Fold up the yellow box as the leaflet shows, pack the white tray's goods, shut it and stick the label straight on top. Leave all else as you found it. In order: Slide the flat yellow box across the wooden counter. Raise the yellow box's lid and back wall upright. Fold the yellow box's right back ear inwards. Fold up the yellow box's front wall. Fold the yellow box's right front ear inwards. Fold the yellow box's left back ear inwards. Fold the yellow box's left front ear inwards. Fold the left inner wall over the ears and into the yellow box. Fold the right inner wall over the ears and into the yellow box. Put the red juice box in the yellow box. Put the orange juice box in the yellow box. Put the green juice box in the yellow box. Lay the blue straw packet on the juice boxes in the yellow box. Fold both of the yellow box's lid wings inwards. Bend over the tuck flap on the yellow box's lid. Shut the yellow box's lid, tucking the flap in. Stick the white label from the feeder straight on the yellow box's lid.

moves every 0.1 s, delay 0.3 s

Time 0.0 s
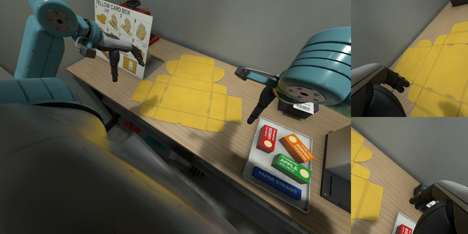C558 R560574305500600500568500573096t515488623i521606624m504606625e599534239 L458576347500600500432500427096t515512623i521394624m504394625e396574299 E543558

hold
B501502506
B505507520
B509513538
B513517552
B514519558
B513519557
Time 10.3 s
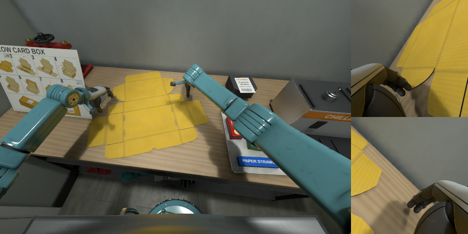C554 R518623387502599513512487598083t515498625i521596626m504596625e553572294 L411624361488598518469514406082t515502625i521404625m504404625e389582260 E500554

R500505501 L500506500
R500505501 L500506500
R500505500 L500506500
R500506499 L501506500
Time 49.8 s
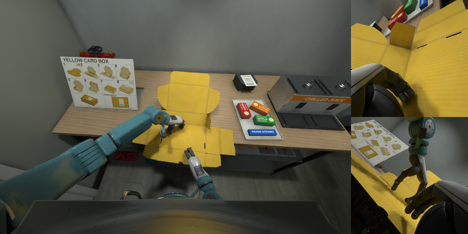C555 R516665303481579559477438575052t515514624i521580625m504581625e579607215 L500660342498600498415498447052t515487625i521420626m504420625e434594279 E500554

L498510499i500498500
Li500497500m500497500
hold
Lt500499500i500495501m500497501
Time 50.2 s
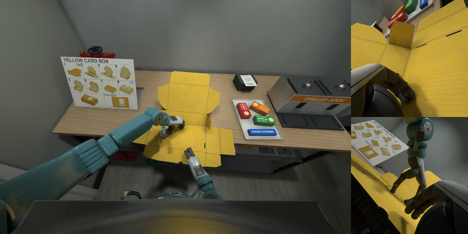C554 R516665303481579559477438575052t515514624i521580625m504581625e579607215 L501662343500600500416500447050t515487625i521422625m504422625e435594280 E500554

hold
Li500494501m500497501
R501500501 L497510498t500499500
R502500501 Li500493500
hold
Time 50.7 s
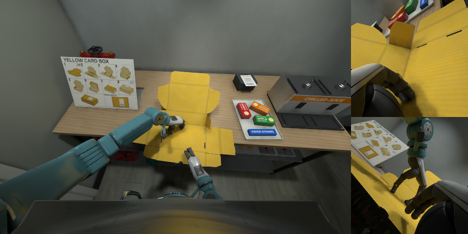C554 R516665303481579559477438575052t515514624i521580625m504581625e579607215 L501662343500600500415500447051t515487624i521422625m504420625e435594280 E500554

Li499493500
R500500501 Lm500498501
hold
R500497502499500499500 Li500495501
R500486504496500499500
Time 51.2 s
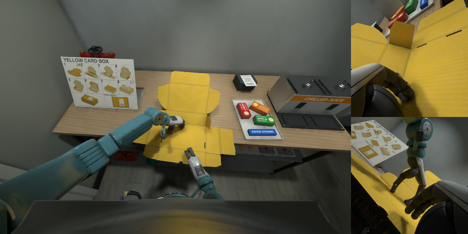C554 R516665303481579559477438575052t515514624i521580625m504581625e579607215 L501662343500600500415500447052t515487624i521420625m504420625e435594280 E500554

R500475506494501498500 Lm500498502
R500472509494501498500e489498484
R501475512493500498500e507500506 L497510498499500502500
R501479514492500497500e521501523 Li500498500
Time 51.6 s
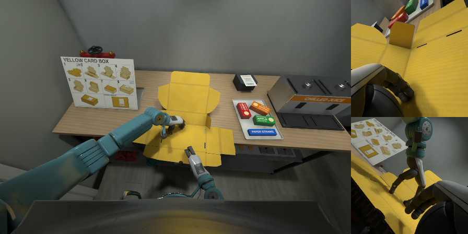C554 R516661304482581556476441577053t515512624i521580625m504581625e578606212 L501662343500600500415500447052t515487624i521419625m504420625e435594280 E500554

R501482518490501497500t499505500
R502483525488503496500t499506500 Li500499500
R503488531486506496500t499507500 Li501500500m499497501
R504493534486508497500t499509500
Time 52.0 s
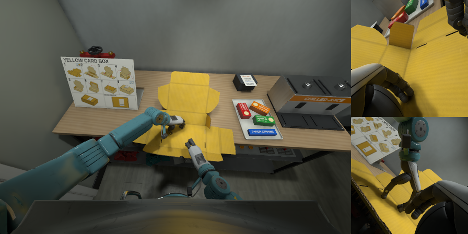C554 R517651308486587547475451583056t515509624i521580625m504581625e578606212 L501662343500600500415500447053t516487624i521417626m504420626e435594280 E500554

R505499535489509498500t500510500 Lt499500500i501501500
R506505534493509498500t500511500 Li501502500m500498501
R505510528496507499500t501511500 Lt499500500
R504512520497505499500 Li500503499
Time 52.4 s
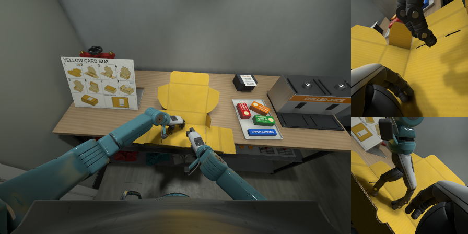C554 R518647320493595531481468593057t514509624i521580625m504581625e580608230 L501662343500600501416500446053t516486624i521417626m504419625e435594280 E500554

R503512515t502509499 Li500504499
R502513514498501500500
R502515513498501500500 Lt498501500i500501500
R502517511498501500500
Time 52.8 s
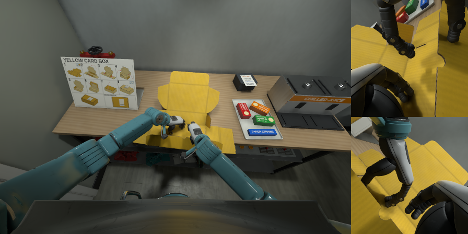C554 R520650329497597525489474596052t514513625i521580625m504581625e574609239 L501662343500600500416500446052t516486624i521419625m504419625e435594280 E500554

R503522509t503510500 Li500499501m500499501
R504525508t504512500e499500505
R504514502t505513500 Lm501500501
R505502494504501499500t508516500 Lt499502501
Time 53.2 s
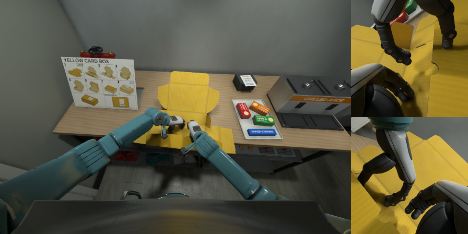C554 R520653333497597522489478597056t512509624i521580625m504581625e573609244 L501662344500600501416500446051t515485624i521420625m503418625e435594280 E500554

R502493487507500500500 Lt499502501
R499486481507498502500t506512500
R497486475507495502500 Lt499502500
R496491472507493501500t502503500 Li499498500
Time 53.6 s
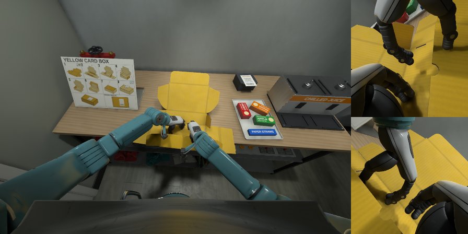C554 R520652331498598522489478597050t515515624i521580625m504581625e573609244 L501662343500600500416500446051t515487625i522421625m504420625e435594280 E500554

R495497470509492501500t500500501
R495502470510492502500t499497500 Li499497500
R497503479507494502500t498495500 Lm501499501
Rt497492500
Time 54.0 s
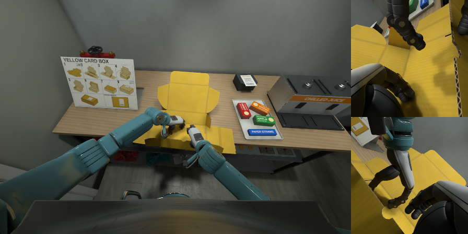C554 R519647320494595531482468593042t519523624i521580625m504581625e578609233 L501662343500600500416500446051t515487625i521421625m504420625e435594280 E500554

hold
Li500498500
hold
Rt499501499
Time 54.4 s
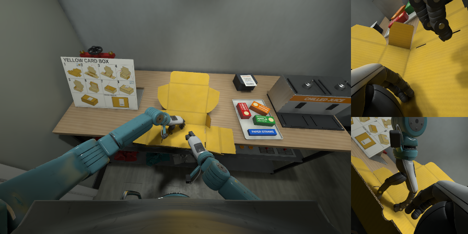C554 R517647313490592539476460588049t517517625i521580625m504581625e582607224 L501662343500600500416500446052t515487625i521420625m504419625e435594280 E500554

R504491499t499506499i500495500m500495500 Lt498502499m501499500
R509475495498501500500t499505500e515495502
R519473487495502499500t500504500i500495500e523491498
R530486478493503498500t500497500i500496500m500496500e528487489
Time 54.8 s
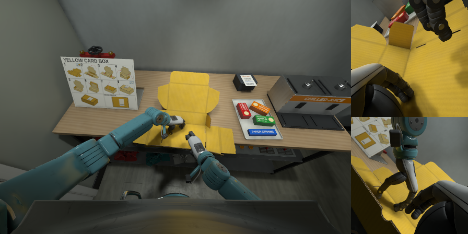C554 R517647313490592538476460589050t516515624i521580625m504581625e582607224 L501662343500600500416500446052t515487625i521419625m504420625e435594280 E500554

R537497473492504498500t500504500m500499500 Lm500500501
R539500472491504498500t501518497i500490498m500495499 Li501499500
R539501473491504498500t500502500i500499500m500499500
R539501473491504498500t501512497i500492498m500494499 Lt499500501
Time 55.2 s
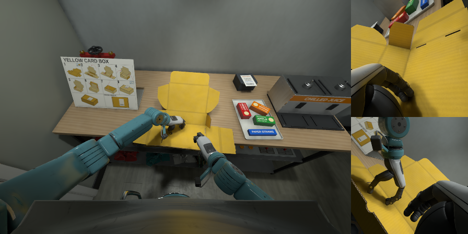C554 R527639306492594532479467592041t515518624i521573625m504575625e591604222 L501662343500600500416500446053t515487624i521419625m505419625e435594279 E500554

R537506475492504498500t499492501i500505501m500500501
R534513478493503498500e526474490 Li500500501
R524526486495502499500e515484493
R513539496497501499500t500497501 Lm500500501
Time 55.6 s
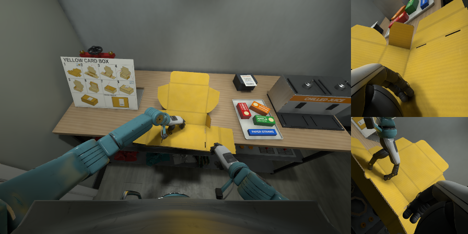C554 R544639294496598520484480597024t516529623i521567624m504570624e604594214 L501662343500600500416500446053t515487624i521419625m505419625e435594280 E500554

R506534510
R503517525
R501504534 Lm500500501
R497500536 Lt500499500i500501500
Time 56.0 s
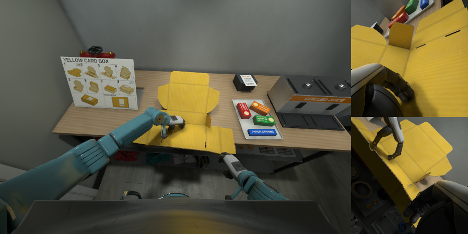C554 R553651289498599514486486598036t515521624i521573625m504572625e610587210 L501662343500600500416500446053t515487625i521419626m504420625e435594280 E500554

R490500533m500501500 Lt500499500m499500501
R482500530
R474500523
R468500515e476517517 Lt501499500
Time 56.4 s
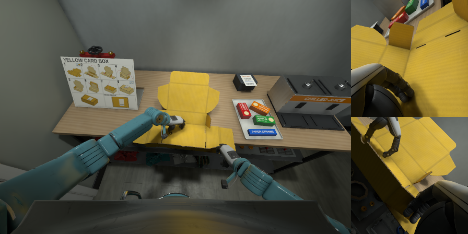C554 R553653302498599514486486598036t515521624i521573625m504572625e608592219 L501662343500600500416500446053t515487625i521419626m504420626e435594280 E500554

R465500510500496500500i501500500
R465500508500490500500i501501500
R471501506500482500500 Lt501498500i501501499m500499500
R479501504500474500500
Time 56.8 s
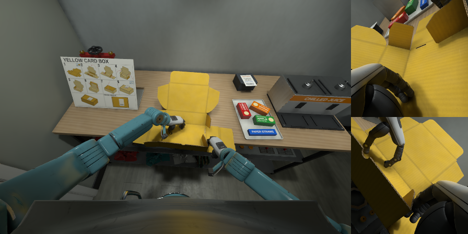C554 R541653310498599514485486598036t515521625i520572625m504573625e599600228 L501662343500600500415500447053t514488625i521419626m504420626e435594280 E500554

R488501502500470500500
R495500500499468501500i501500501
R503489502499475501500 Li499499501
R511472507500485501500 Lt502499500
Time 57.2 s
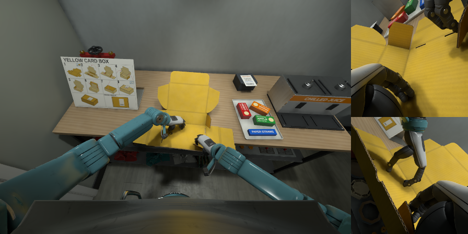C554 R530654312495599513457486589037t515521625i521573625m504573625e598600237 L501662343500600500415500447052t515487624i522420625m504419625e435594280 E500554

R517462509500487501500i500499500
R523462511499483500500 L496510497m500500501
R520473510499485500500t499501499i499499499 Lt502499500
R510487506 Lm500501501
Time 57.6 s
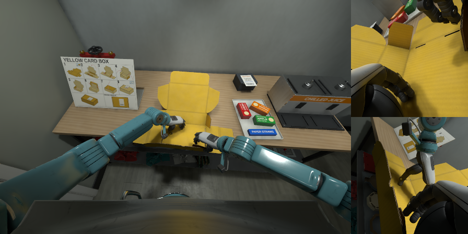C554 R532646314490599511431485571038t516520625i522573626m504573625e610589250 L501662343500600500415500447052t515487624i521420625m504419625e435594280 E500554

hold
Li499498500
R501501501
Rt500500501
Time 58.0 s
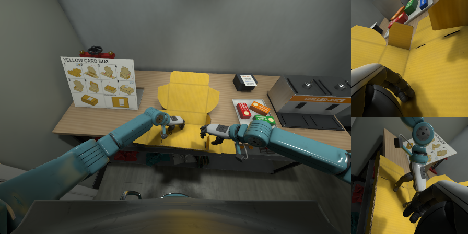C554 R538637316489599509421486559036t515521624i521572625m504573625e619575257 L501662343500600500415500447052t515487624i521421625m504419625e435594280 E500554

hold
Lt503498500
R496503507499502499500t500494500i500506500m500506500 L494498498i500498500
R489507520497505497500t500488500i500512500m500512500 L490475499498498502500
R484509529496507495500t500487500i500513500m500513500 L483457500500494500500t499500500i501500500
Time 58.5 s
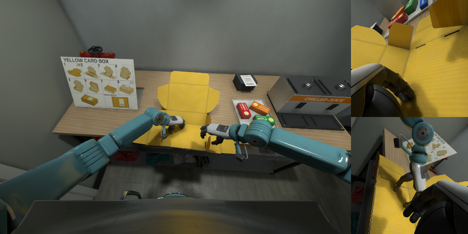C554 R538637316489599508421486559036t515521624i521572625m504573625e619575257 L501662343500600500415500447052t515487624i521420625m504419625e435594280 E500554

R482510531495508494500m500508500 L472454497501489498500t498501500i500501500m500500499
R483512530495508494500 L461463491502483497500i500501500
R483514529496507495500 L454470489503479497500
R485519524497505496500 L450477491504476497500
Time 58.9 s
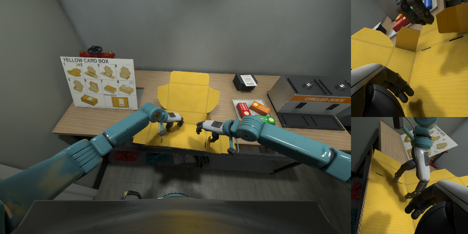C555 R534639323493600505424491564056t515511625i521583625m504583625e612580262 L497652342499600500417499444051t517485624i521418625m504420626e428593278 E500554

R488527516499503498500 L448482497504475496500
R490533510 L451491510504476496500
R491534507e480509504 L457503526504478498500
R493529505e484507504 L467510541504483499500
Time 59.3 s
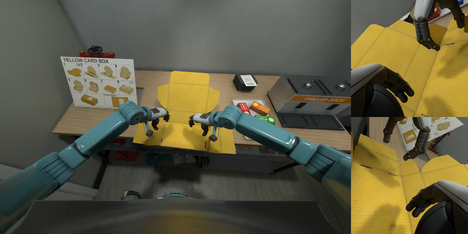C555 R528646335500600499431501572064t515507625i521586625m504586625e599586272 L479639339503600505437506423051t515486624i521419625m504420625e411595267 E500554

R497521502 L479511549502488499500
R500514500 L489514550500492500500
R501512500 L496523543498495501500
R501511499 L500536529496497502500
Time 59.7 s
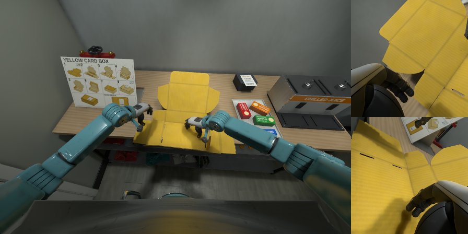C554 R524659338501600499431502573064t515507625i521586625m504586625e590590274 L461638349505599512464513408051t515486624i521419625m504420625e407596263 E500554

Rm500503501 L501549514494497503500
Rm500504501 L501543504495498502500
Rt500501500i500503501 L501523500497499501500
Rm500505501
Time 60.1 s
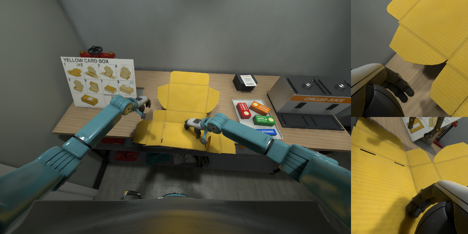C554 R523662339500600500431500573063t515507625i521585625m504584625e588591275 L458648367504600509473510404051t515486624i521419625m504420625e417594275 E500554

Rm500506501
Rt500502500i500504500
Rm500505501
Ri500505500
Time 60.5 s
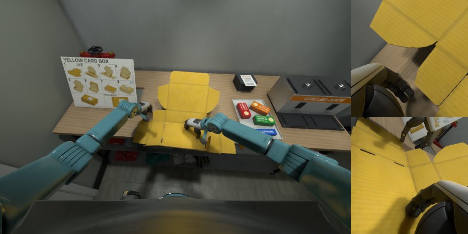C554 R523662339499600500431499573063t515506625i521584626m504585625e589591274 L458659367502600504475505403051t515486624i521419625m504420625e423593278 E500554

L500502502
Ri500505500 L500502503
R502511498
Rt500502500i500506500
Ri500506499
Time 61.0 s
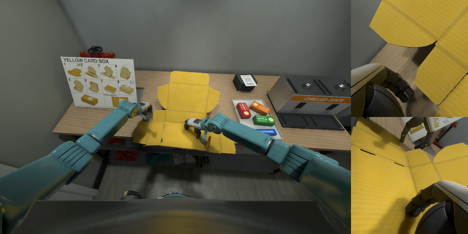C554 R523662339499600500431499573064t515506624i521585626m504587625e589591274 L458659367501600504475505403051t515486624i521419625m504420625e424593278 E500554

L503501500
Rt500503500i500505499 L516502496
Ri500498500 L528502489502500500500
Ri500496501 L525495479506500499500
L513486470510500497500
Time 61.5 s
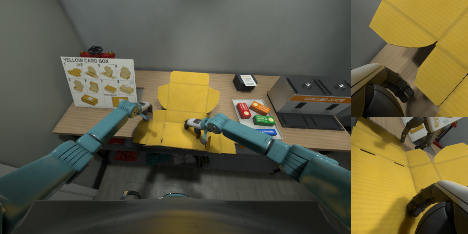C554 R523662339500600500431500573067t515506624i521590625m504586625e589591274 L458659367501600504475505403051t515486624i521419625m504420625e424593278 E500554

Rt500504500m499505502 L509481466510500497500e479517460
Rt500505500 L513480467507500498500i501501500
Ri500497500 L521483473
R503511497498500498500 L528489478499501500500i501502500
